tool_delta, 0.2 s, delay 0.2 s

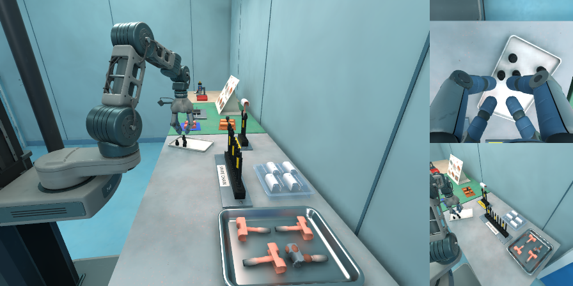R -154 336 937, 0 100 0, 66 0 76, 29, tips 0 -24 157, 24 0 158, 0 24 157, -24 0 157. Base. Camera 435, 0 40 92, 100 0 0

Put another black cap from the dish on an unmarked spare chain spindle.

R499500519500500496501t500500500i500500500m500500500r500500500 B500500500
